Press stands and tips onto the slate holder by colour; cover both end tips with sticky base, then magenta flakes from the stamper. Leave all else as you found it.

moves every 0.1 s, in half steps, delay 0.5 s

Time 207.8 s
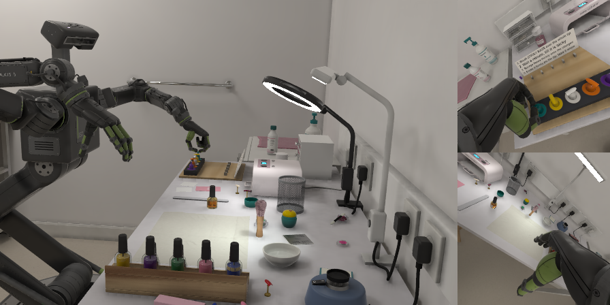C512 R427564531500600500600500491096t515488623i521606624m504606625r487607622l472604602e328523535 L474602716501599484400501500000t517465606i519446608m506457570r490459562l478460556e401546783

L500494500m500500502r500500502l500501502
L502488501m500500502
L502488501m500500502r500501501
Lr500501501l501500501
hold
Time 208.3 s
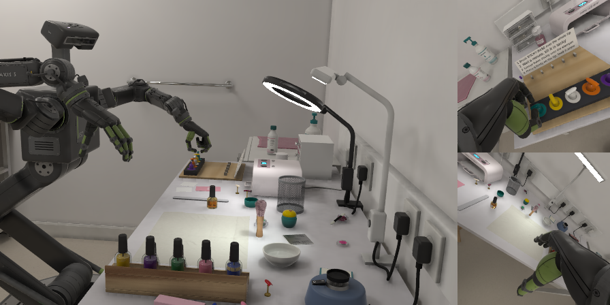C512 R427564531500600500600500491096t515488623i521606624m504606625r487607622l472604602e328523535 L474602716501599485400501500005t517468606i518439608m506457571r490459563l478460557e401546783

Lr500500501
hold
L500498500507500499500t500495500i500505500
L500498496521500499500
L501498494522500500500i501505500
Li501505500
L502502501i501505499
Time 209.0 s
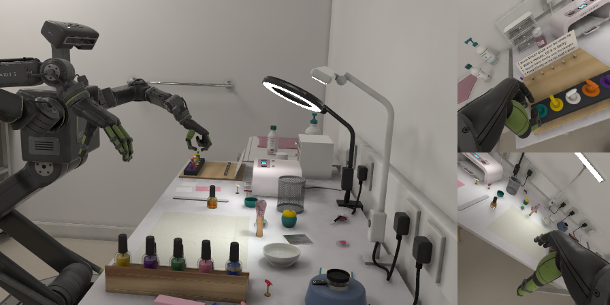C512 R427564531500600500600500491096t515488623i521606624m504606625r487607622l472604602e328523535 L474600716501599484400501501005t517467606i518438608m507457574r490460566l479461560e400546784

L501504503t500504500i500503499
L499506502t501497498i501505497m500500499r500500499l500500499
L500504500t500497500i500502500m500500501r500501500l500500499
Ll500500501
Lt500499499i500501499m499500500r500500499l500500499
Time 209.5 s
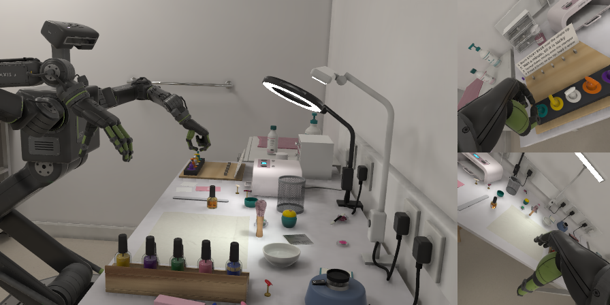C512 R427564530500600500600500491096t515488623i521606624m504606625r487607622l472604602e328523535 L474600716502600496400502501000t517463606i519444608m507457574r490459566l479461560e405544781

Lm500500498
Lt501497498i501504498r500499498
Lm500500498l500500499
Li500503500r500500499
Lm500500499r500500499
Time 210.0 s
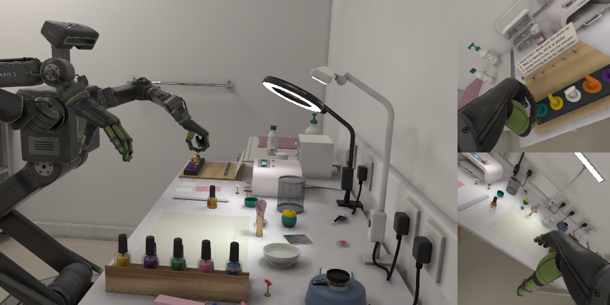C512 R427564531500600500600500491096t515488623i521606624m504606625r487607622l472604602e328523535 L474601716502600496400502501000t517462606i519449607m507457574r490460566l479461559e405544781

Ll501500499
L502502501
Li501503499
hold
hold
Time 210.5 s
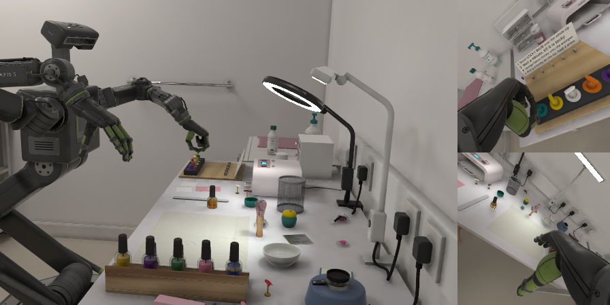C512 R427564531500600500600500491096t515488623i521606624m504606625r487607622l472604602e328523535 L474601716502600496400502501000t517462605i520450606m506457572r490459564l478461558e405544781

L502508501t501496499
L500512500
L500514500
L502518501t501496499
hold
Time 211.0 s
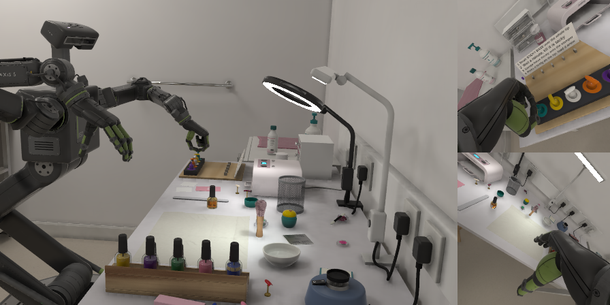C512 R427564531500600500600500491096t515488623i521606624m504606625r487607622l472604602e328523535 L474601716502600496400502501000t517462605i520451607m507457571r490460563l479461557e405544781

Lt501495499i500503499m500500499r500500499
L502508501t501494499
L500502500i500504498l500499499
L502502501t501493498m500500499
L502502501t502493497i501505497r500499499
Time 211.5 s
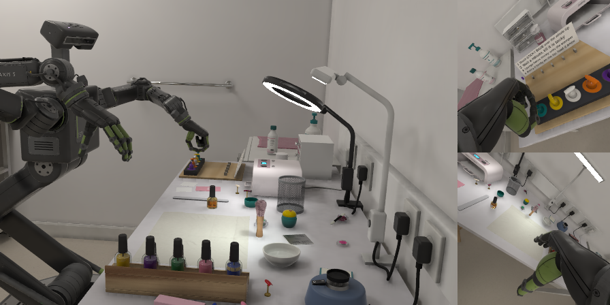C512 R426564531500600500600500491096t515488623i521606624m504606625r487607622l472604602e328523535 L474602716503600496400503501000t517462605i521451606m507457571r490460563l479461557e405544781

Lt502492497i501506497l500500499
Lt502492496i501506496m500500499
Lt502491496i500506496r500500499
Li501507495
L502500501t502490495i502508495m500499499l500500499
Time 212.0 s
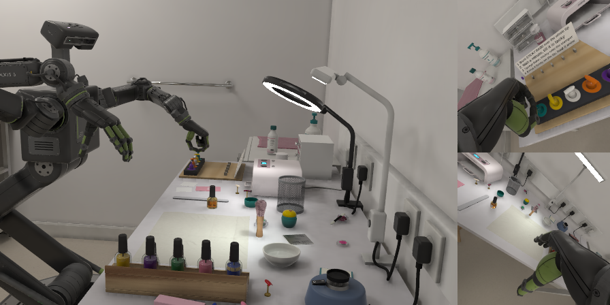C512 R427564531500600500600500491096t515488623i521606624m504606625r487607622l472604602e328523535 L474601716502600496400502501000t517461605i520451606m507457570r490460562l479460556e405544781

L502494501t502489495r499500499
L502484501
L502470501t502493496i501504496m500500501r500500501l501500501
L501462503t501501499i499495499m500501503r500501503l500500502
L499462502t501507501i498489501m500501504r500501505
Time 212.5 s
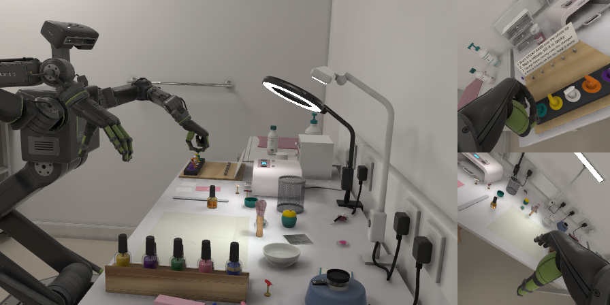C512 R427564530500600500600500491096t515488623i521606624m504606625r487607622l472604602e327523535 L474601716502600496400502501000t517461605i520451607m507457569r490459561l479460555e405544781

L500466500i499489501m500501504l500500502
L502478501
L502492501m499500502r500500501l500500502
Lt500501500
hold
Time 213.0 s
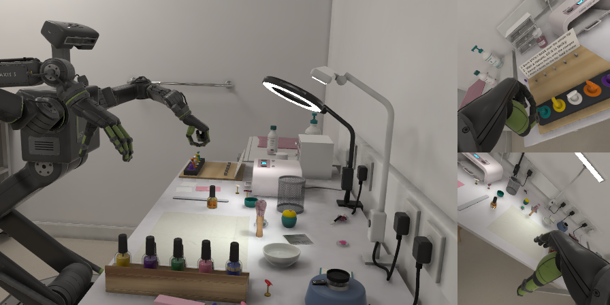C512 R427564531500600500600500491096t515488623i521606624m504606625r487607622l472604602e328523535 L474596716502600496400502501000t517460605i519449606m507456569r490459562l479460556e405543781

Ll501500501
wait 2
L519506511499508502500t500504500i499496500l500501501e497494501
L540510522497516501500
L561514534493524501500
L573520542492530503500
L579522548493532501500
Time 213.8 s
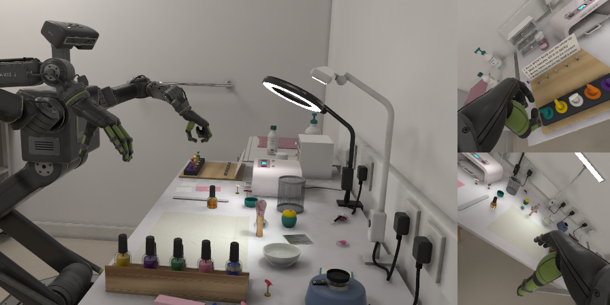C512 R427564531500600500600500491096t515488623i521606624m504606625r487607622l472604602e328523535 L474591716502600496400502501005t517468607i518438607m506457574r490460566l479460559e404542781

L580522546493532501500
L579522543493532501500
L577522538493532501500
L571528523493526501500
L564532505496518500500
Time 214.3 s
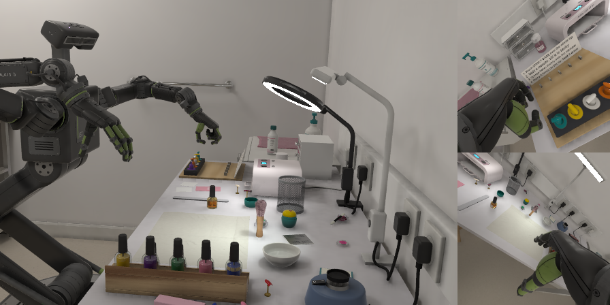C512 R427564530500600500600500491096t515488623i521606624m504606625r487607622l472604602e328523535 L484594721500600493401501514010t517471607i518434607m506457574r490460566l478461560e405543781

L555538487498510499500
L548538474
L538534472
L527526477
Re500500500 L514514489e515500483
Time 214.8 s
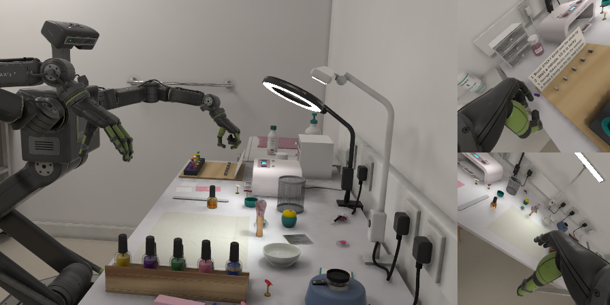C512 R427564531500600500600500491096t515488623i521606624m504606625r487607622l472604602e327522535 L507601731494599486410501543011t517471607i518434608m506457574r490460566l478461560e417546774

hold
L500496500
hold
hold
hold
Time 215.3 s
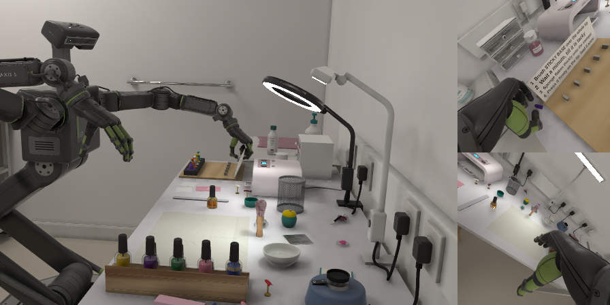C512 R427564530500600500600500491096t515488623i521606624m504606625r487607622l472604602e327522535 L518610726494599485412501548011t517471607i518434608m506457574r490460566l478461560e429552763

hold
L500510500
L500522500
L500524500
L502516501
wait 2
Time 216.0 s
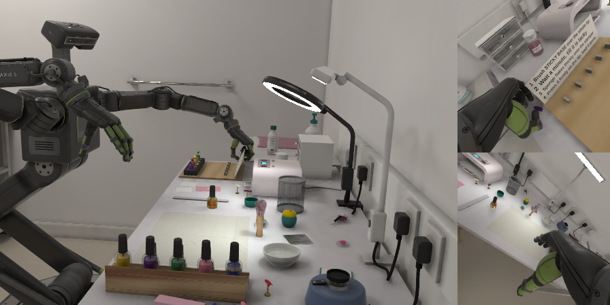C512 R427564531500600500600500491096t515488623i521606624m504606625r487607622l472604602e328522535 L519611725494599485412502547011t517471607i518434608m506457574r490460566l478461560e429551762

hold
hold
Lt500495500i500505500
hold
hold
Li501505500
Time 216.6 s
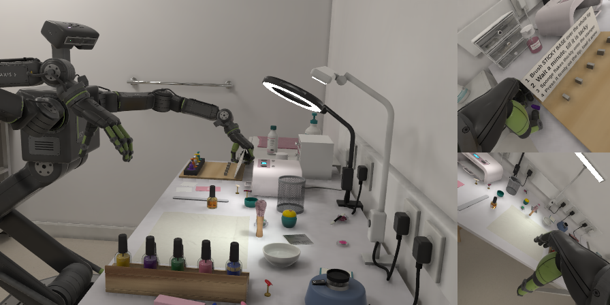C512 R427564530500600500600500491096t515488623i521606624m504606625r487607622l472604602e328522535 L519615725494599485412502547011t517471606i518434607m506457574r490460566l478461560e430554762

Li501505500
Lt500499500
Lt500498500i500505500
Lt500497500i500505500
Li500505500
Lt500501500i500502500
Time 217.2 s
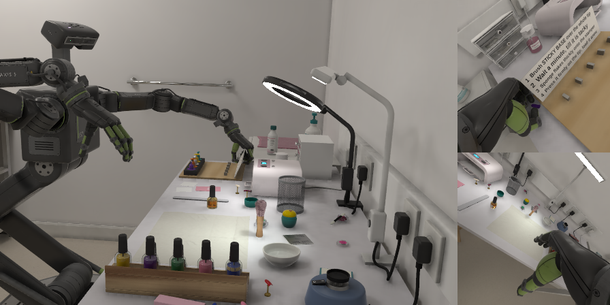C512 R427564531500600500600500491096t515488623i521606624m504606625r487607622l472604602e328522535 L519615725494599485412502547003t518466606i518440608m506457574r490460566l478461560e430554762

Lt500500499i500502498m500499499r500499499l501500499
Lm500500498r500500498l501500497
Lt500498500i500502499m500500497r500500497
Lt500498500m500500497r500500497
Ll500499498
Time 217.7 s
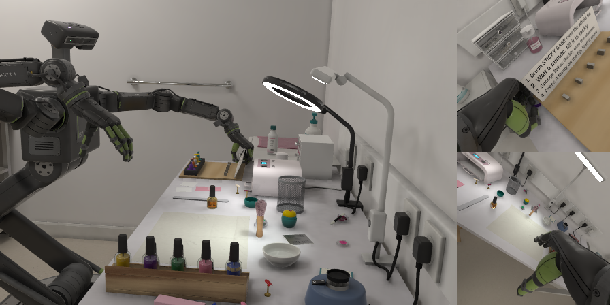C512 R427564530500600500600500491096t515488623i521606624m504606625r487607622l472604602e328522535 L520615725494599485412502547000t518464606i519445608m506457574r490460566l478461560e430554762

Lm500499498r500499498
hold
hold
L499498502
L499496502
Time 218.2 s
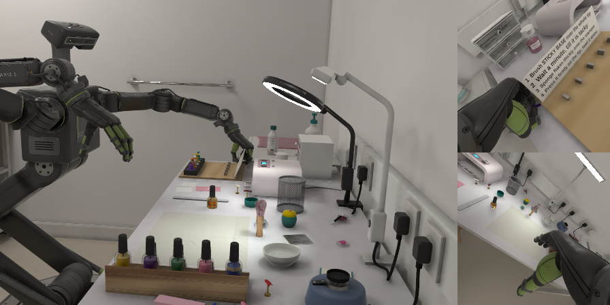C512 R427564531500600500600500491096t515488623i521606624m504606625r487607622l472604602e328522535 L519615725494599485412502547000t518464606i519446608m506457570r490460563l479461557e430554762

L499492502
L497490501
L495488502
L492488503
L492488503
L492488503i500502499
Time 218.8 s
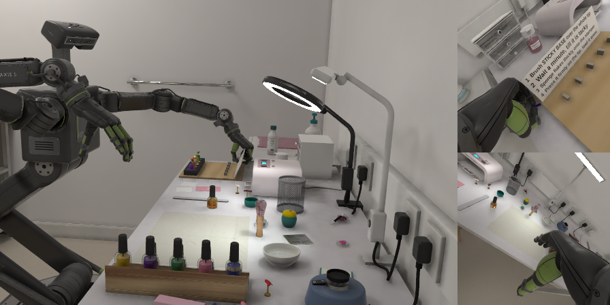C512 R427564531500600500600500491096t515488623i521606624m504606625r487607622l472604602e328522535 L519615725494599485412502547000t518464606i519446608m506456569r490459561l479460556e430554762

hold
Lt500499500
Li500501500
hold
Li500502500
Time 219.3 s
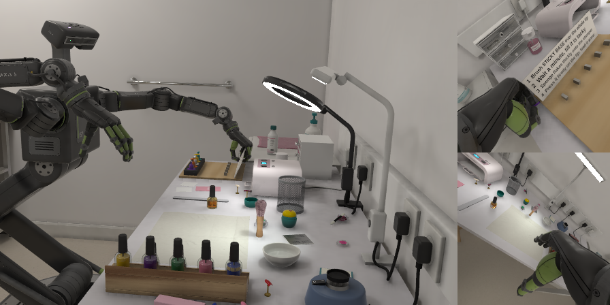C512 R427564531500600500600500491096t515488623i521606624m504606625r487607622l472604602e328522535 L518612725494599485412502547000t518463605i519447607m506456569r490459561l479460556e429552763

Lt500499500
hold
Lt500498500
Li500502499
hold
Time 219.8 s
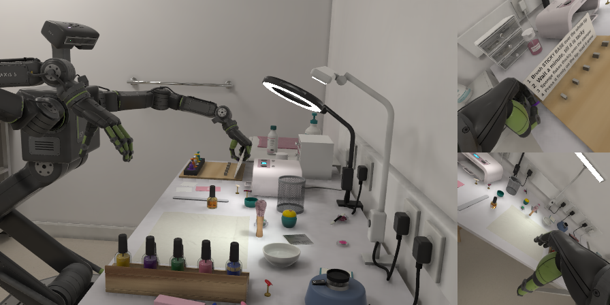C512 R427564531500600500600500491096t515488623i521606624m504606625r487607622l472604602e328522535 L517612726494599485412502547000t518463606i519447608m506456569r490459561l479460556e428552764

L498498504
L495494515
L489488528
L474484525504502495500
L459482511510508494500
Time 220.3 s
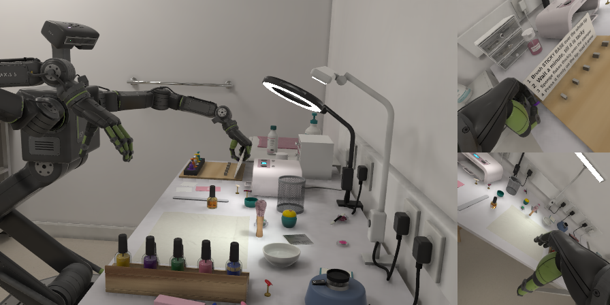C512 R427564531500600500600500491096t515488623i521606624m504606625r487607622l472604602e328522535 L517612726494599485412502547000t518462606i519448608m506456569r490459561l479460556e428552764

L448482497513512491500
L444482486514514489500e457478534
L451484474516516486500e465476525
L463486466519518485500
L475488459521518484500
